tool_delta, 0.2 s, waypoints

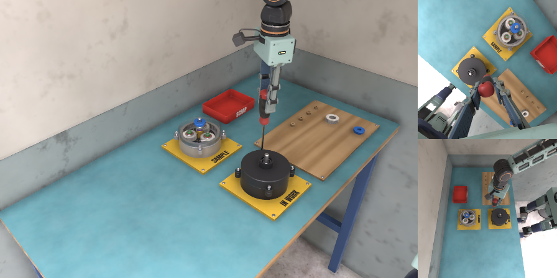R 145 490 811, -1 100 0, -28 0 96, 32. Base. Camera 1583, -1 60 80, 100 1 0

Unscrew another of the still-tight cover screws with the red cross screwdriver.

R498499503501499442469 B500500500
